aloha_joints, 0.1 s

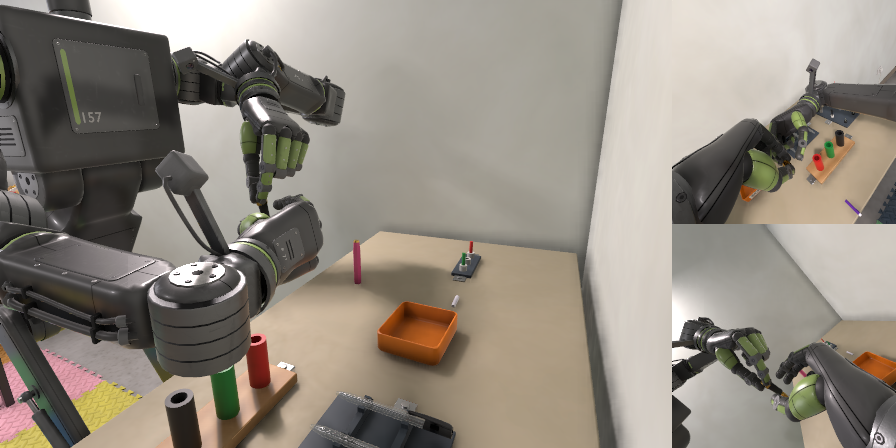R joints 48 14 -24 42 118 -101 -14, 481 -70 970, -80 60 -7, 58 80 16, 22, tips 15 29 124, 24 66 125, 6 65 126, -10 40 66, -22 39 60. L joints 76 27 -78 115 47 -68 72, 458 -54 995, 0 -30 -95, -92 38 -12, 0, tips 15 -37 124, 16 -56 125, 6 -45 63, -11 -43 56, -22 -42 51. Torso joints 418. Base. Camera 786 -435 1087, -47 84 -27, 88 48 -4
[1.320, 0.466, -1.357, 2.003, 0.814, -1.186, 1.252, 0.00, 0.015, -0.037, 0.124, 0.016, -0.056, 0.125, 0.006, -0.045, 0.063, -0.011, -0.043, 0.056, -0.022, -0.042, 0.051, 0.846, 0.238, -0.426, 0.731, 2.066, -1.769, -0.238, 0.23, 0.015, 0.029, 0.124, 0.024, 0.066, 0.125, 0.006, 0.065, 0.126, -0.010, 0.040, 0.066, -0.022, 0.039, 0.060, 0.418, 0.000, 0.000, 0.000]

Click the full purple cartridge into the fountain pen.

[1.322, 0.466, -1.356, 2.003, 0.816, -1.187, 1.251, 0.00, 0.018, -0.050, 0.120, 0.019, -0.042, 0.120, 0.006, -0.045, 0.063, -0.011, -0.043, 0.055, -0.021, -0.041, 0.052, 0.830, 0.247, -0.438, 0.768, 2.081, -1.749, -0.226, 0.23, 0.015, 0.028, 0.125, 0.024, 0.066, 0.125, 0.006, 0.066, 0.126, -0.010, 0.040, 0.066, -0.021, 0.039, 0.060, 0.418, 0.000, 0.000, 0.000]
